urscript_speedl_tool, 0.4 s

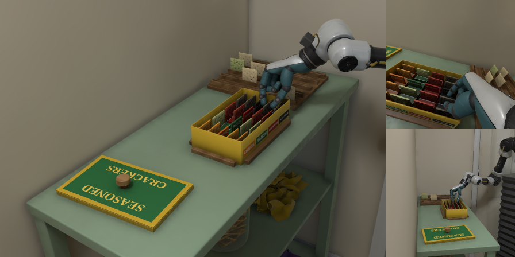R 167 530 1029, -33 90 -29, -73 -5 68, 4, tips 15 33 124, 16 61 126, 7 43 69, -10 42 61, -21 40 56. Base. Camera 589, -3 50 86, 100 5 0

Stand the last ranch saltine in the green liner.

speedl(in_tool([0.012, 0.044, -0.096, -0.13, -0.02, 0.28]), a=5)
rq_move(244)
set_thumb([0.000, 0.000, 0.000])
set_index([0.000, 0.000, 0.000])
set_middle([0.000, 0.000, 0.005])
set_ring([0.000, -0.001, 0.003])
set_little([0.000, -0.001, 0.003])
set_base([0.000, 0.000, 0.000])
